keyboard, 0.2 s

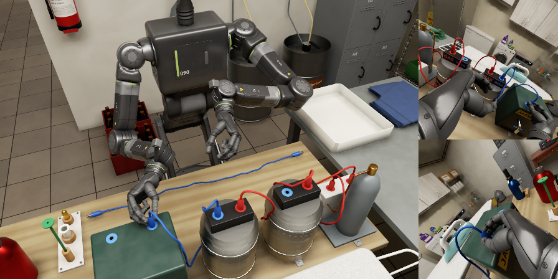R -185 738 514, 43 22 -88, -89 -3 -45, 10, tips 16 35 124, 24 60 126, 6 59 126, -10 43 56, -22 42 51. L -5 681 702, -55 46 -70, -78 1 62, 30, tips 15 -24 125, 24 -69 125, 6 -69 125, -10 -40 66, -21 -39 60. Base. Camera 1002, -2 67 75, 100 3 0

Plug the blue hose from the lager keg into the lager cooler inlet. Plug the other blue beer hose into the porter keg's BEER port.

R> a2 r10 s1 x9 L> s1
